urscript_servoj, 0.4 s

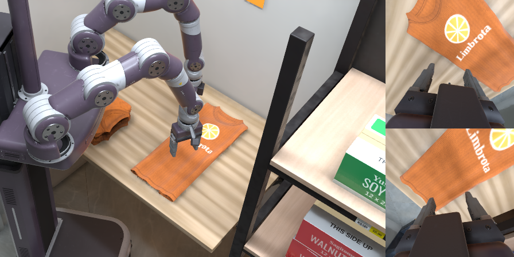R joints -38 66 -6 93 1 27 -88, 416 88 121, -1 -1 -100, 82 58 -1, 75. L joints 17 41 26 101 -3 12 -17, 398 296 125, -1 1 -100, -4 -100 -1, 73. Torso joints 836. Base. Camera 509 -1125 1519, -4 68 -73, 98 16 9
servoj([-0.6587, 1.1553, -0.1057, 1.6294, 0.0096, 0.4746, -1.5373]) # right
rq_move(53) # right
servoj([0.2979, 0.7167, 0.4585, 1.7606, -0.0552, 0.2087, -0.2881]) # left
rq_move(57) # left
set_torso([0.836])
set_base([0.000, 0.000, 0.0000])

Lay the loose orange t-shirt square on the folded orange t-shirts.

servoj([-0.6440, 1.2260, -0.1385, 1.4906, 0.0064, 0.5651, -1.7400]) # right
servoj([0.2416, 0.6856, 0.4838, 1.8131, -0.0701, 0.1618, -0.3983]) # left
rq_move(46) # left
set_base([0.000, 0.000, -0.0002])
